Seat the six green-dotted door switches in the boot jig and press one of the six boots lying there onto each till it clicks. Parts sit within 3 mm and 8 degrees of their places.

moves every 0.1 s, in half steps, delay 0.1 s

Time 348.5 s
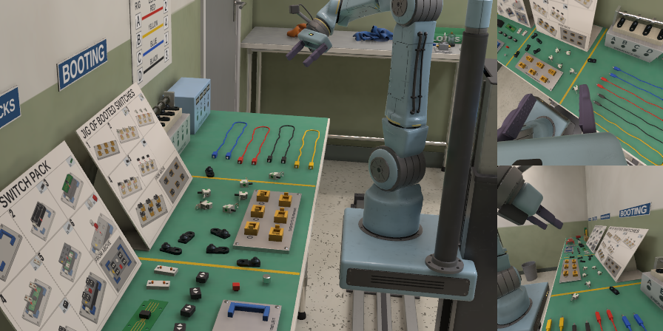C521 R530605727432561459448499585072e601559675

hold
B500504500
B500515500
B500529500
B500542500
B500551500
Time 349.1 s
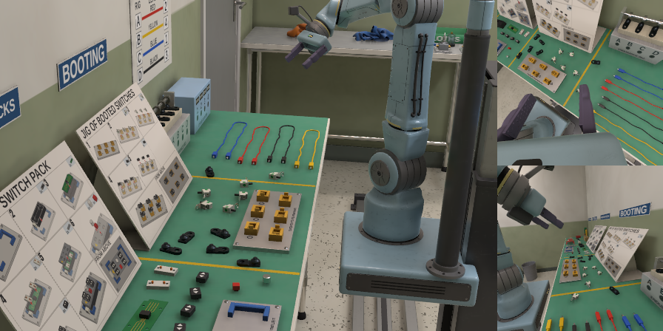C521 R529605719432561459448499585072e600559669

B501557500
B501558501
B500555501
B500548500
B500539500
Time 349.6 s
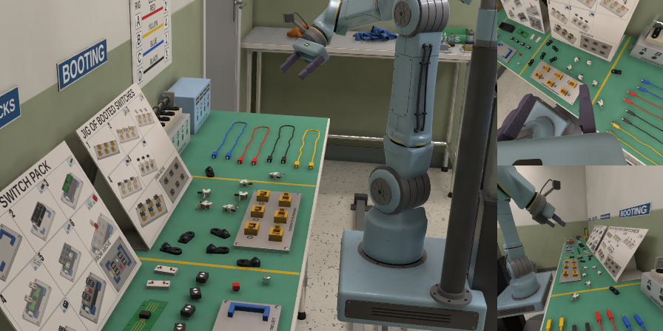C521 R524605689432561459448499585072e596559640

B500526500
B500512500
hold
hold
hold
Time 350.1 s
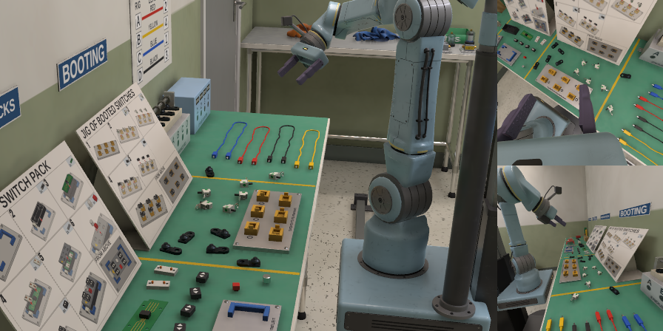C521 R523605680432561459448499585072e594559628

hold
hold
R483520515501510496500
R464542531501520491485
R449564545502528489500
R445578552503532488500
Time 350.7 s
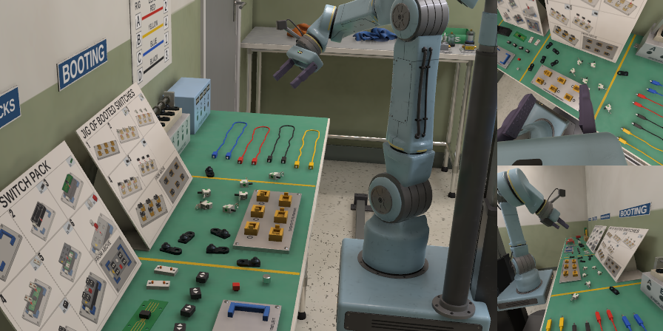C521 R519610683431563464454500589072e592559630

R441584554503534488500
R443582551504534491500
R455570542502530494500
R468552529502522497500
R484528516501512498500
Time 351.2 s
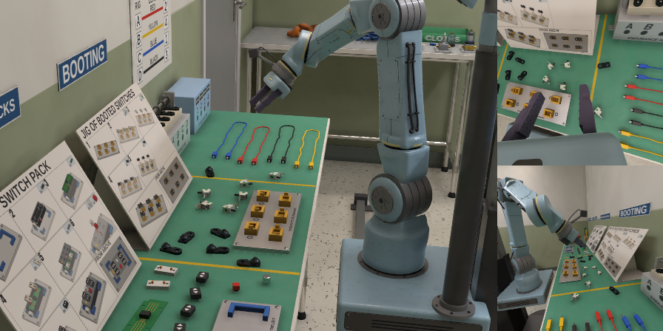C521 R505631696430570486481501598057e583561641

hold
hold
R500500500
R500502500
R500508500e501506498
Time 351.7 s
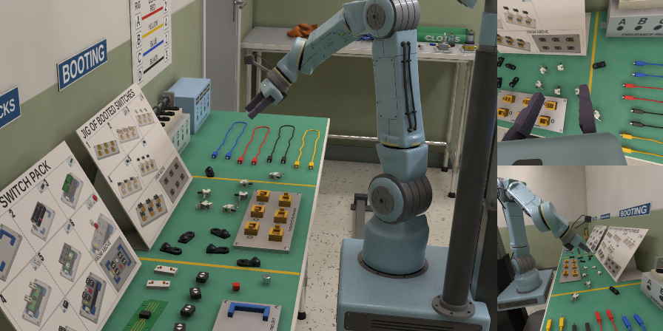C521 R502634698430571490486501599057e581561643

R500520500e501520498
R500532500e501532498
R500542500e500540500
R500552500e498542503
R500550500e499542502
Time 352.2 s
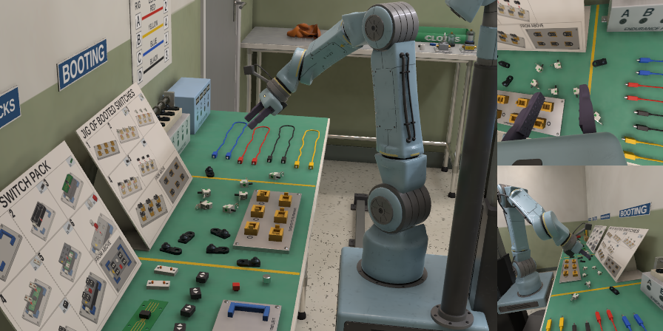C521 R503642698430571490486500599057e581567643

R500546500e500542500
R500542500e501542498
R500540500e501542498
R500542500e501542498
R500542500e501542498
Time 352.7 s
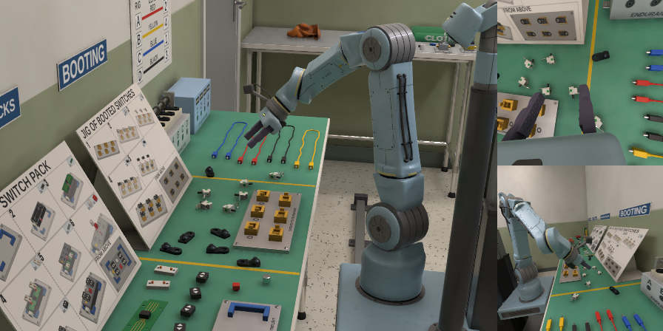C521 R503655698430571490486500599057e581579644

R500542500e501542498
R500542500e501542498
R500544500e501542498
R500540500e501542498
R500532500e503540495
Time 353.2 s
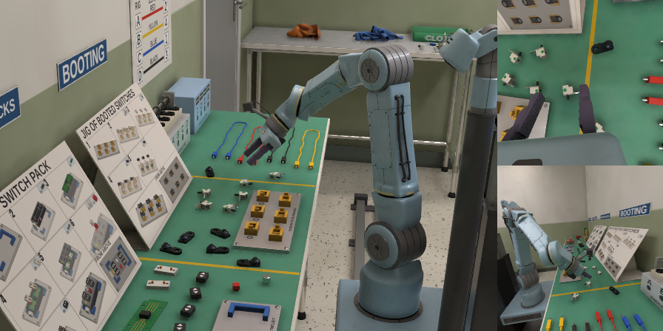C521 R503667698430571490486500599057e581591644

R500518500e503528495
hold
hold
hold
hold
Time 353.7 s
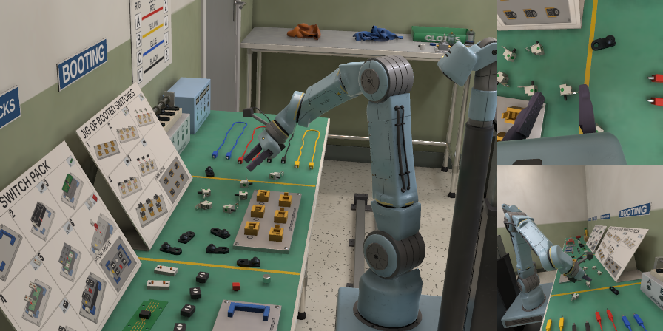C521 R503670698430571490486500599057e581597643

hold
R500516500
R499532497
R499542497503500499500
R501544496
R499540497
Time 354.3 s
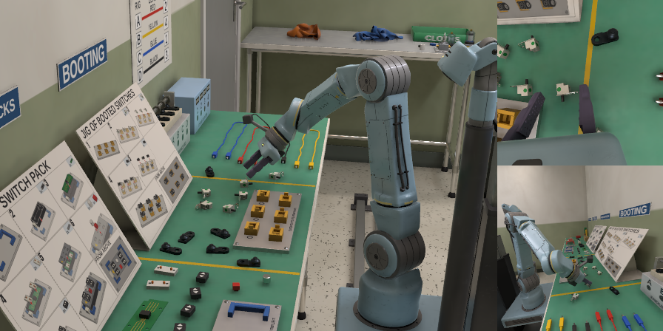C521 R502675698430571491486500599057e580597645

R500530500
R503520499
R500510500
hold
hold
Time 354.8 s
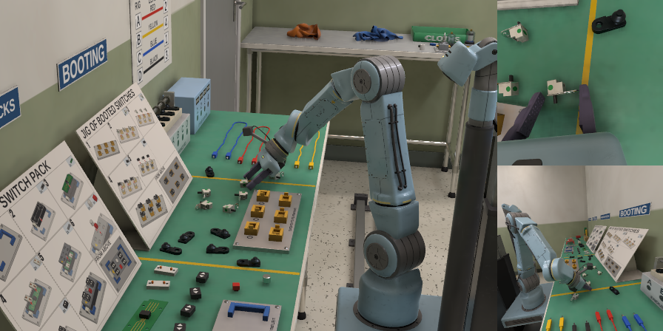C521 R503682698430571491486499599057e577598648

R500502500
R500502500500500500460
R500502500500500500490
R500502500500500500460
R500502500500500500460
R500502500500500500460
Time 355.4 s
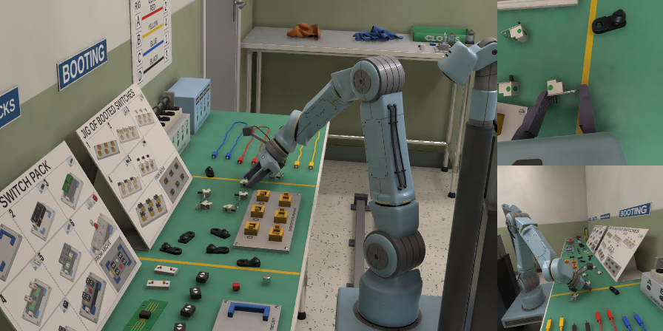C521 R503682698430570490486500599044e577598648

R500502500501500498490
R500502500501500498490
R500502500500500500490
hold
hold
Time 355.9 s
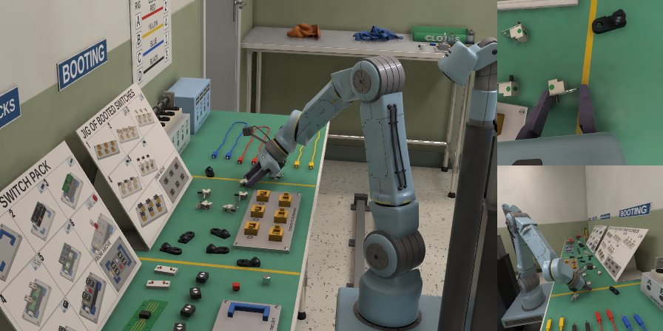C521 R503682698430570490486500599043e577598648

hold
hold
R503480488500500490500
R509460472499502477500
R517458454497504466500
R523470445497504459500
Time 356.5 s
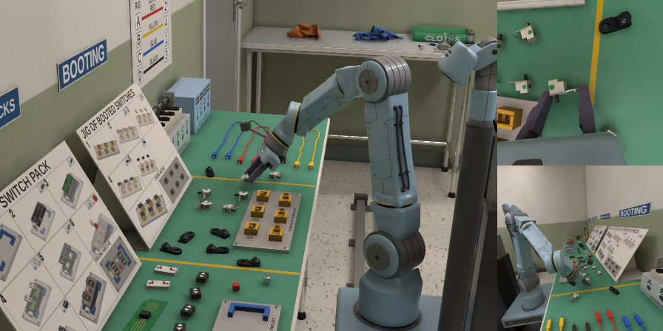C521 R504677693438578491487502599043e580597643

R525476442496506456500
R527480436496508449500
R530484431497508444500
R534484426499508441500
R539484415500510432500
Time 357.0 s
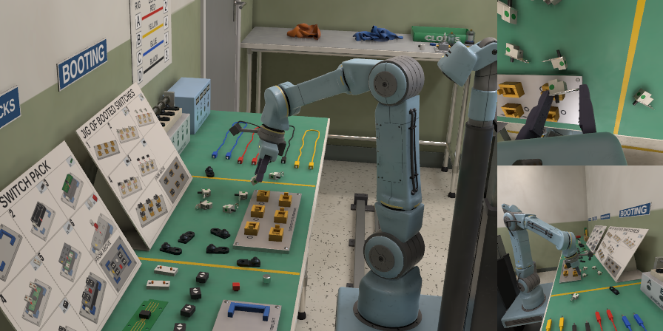C521 R511671676478597491497508600043e585595634

R542484407502512426500
R541482405503512425500
R540486406505510426500
R539496411507510430500
R535506420507510437500
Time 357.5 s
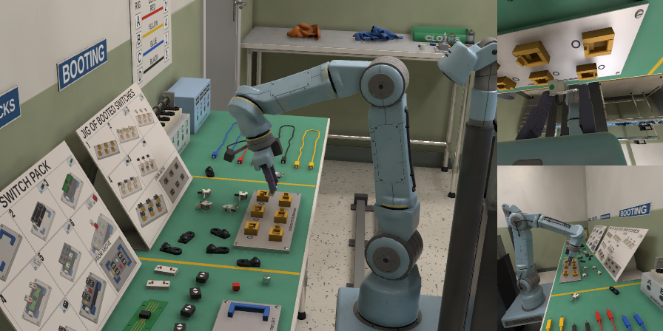C521 R522667652541591494511502599043e579596633

R524524444504506455500
R514530466502504472500
R507518483499502487500
hold
hold
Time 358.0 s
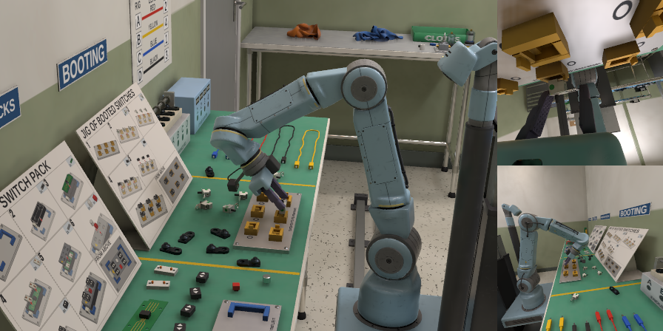C521 R526671641565575494515495599043e568598635

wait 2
R498502499
R496506499
R494508498
R495510497500502500500
R497510498
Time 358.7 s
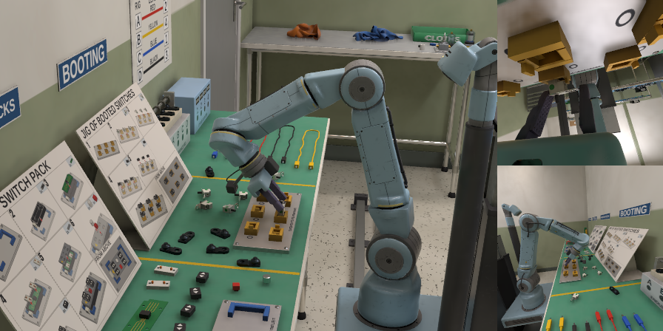C521 R526673640565575494515495599043e567599635

R497510501
R497510501
R497510501
R497508501
R497504501
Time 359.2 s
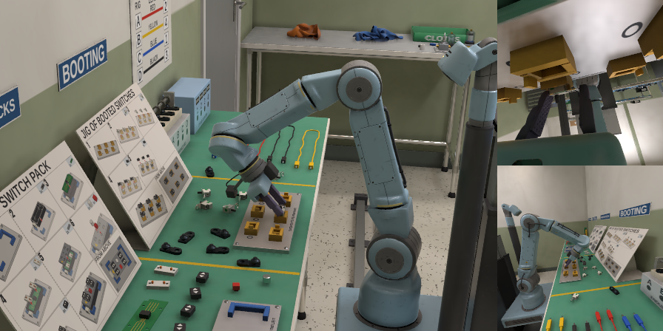C521 R526675640566575494515495599043e565599636

hold
hold
R500500500500500500500
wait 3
R500500500500500500513
hold
hold
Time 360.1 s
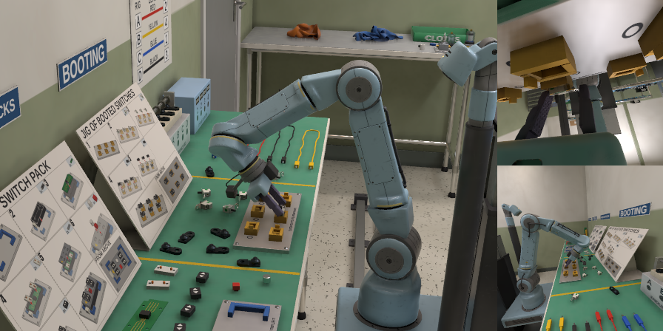C521 R526675640566575493515495599046e565599636

hold
hold
R499492504502500501500
R498484511
R489484512492486509500
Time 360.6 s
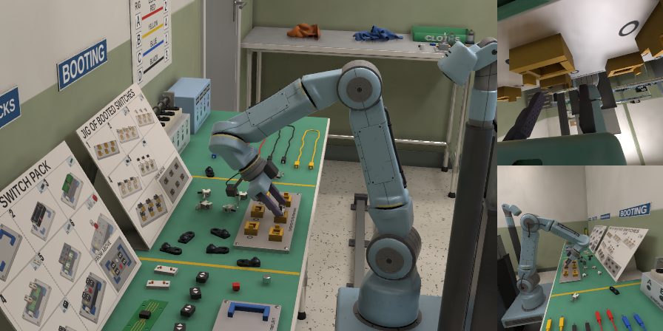C521 R525674641566575494515495599056e565599636

R479492510480468518500
R473498508475452526500
R464502510471442531500
R461504507471436531500
R459504506476434532500
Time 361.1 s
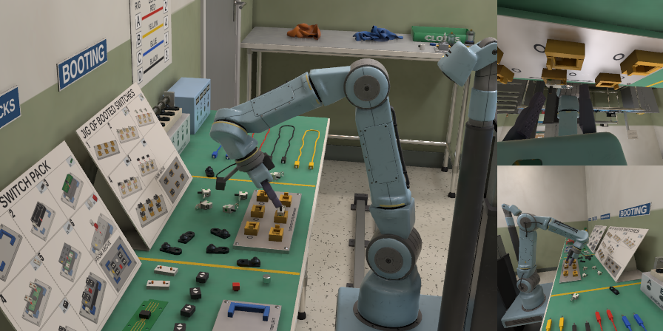C521 R518673644549587500475514596056e569598635

R461504504480432530500
R462504503484430528500
R464502500488428528500
R467500499494428527500
R468500500497428525500
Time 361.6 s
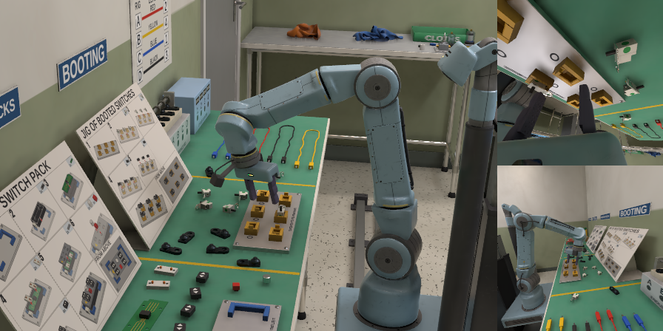C521 R508673644521597509418513556056e574597633

R468500497501426523500
R471500497505428521500
R473500496510428521500
R477502499515426520500
R478500497519428518500
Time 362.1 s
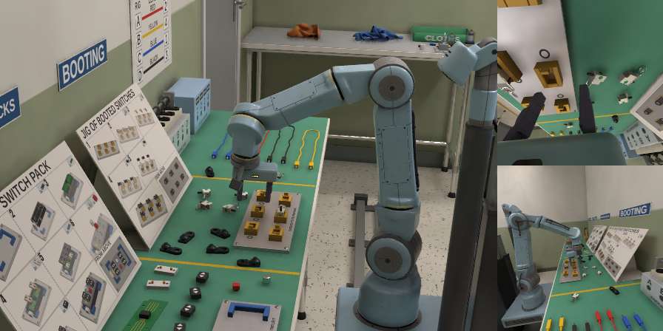C521 R500674644492598518401493490056e581596629

R480504498523428516500
R482506498526430515500
R484508499529434515500
R484510501531438514500
R489514502529450510500
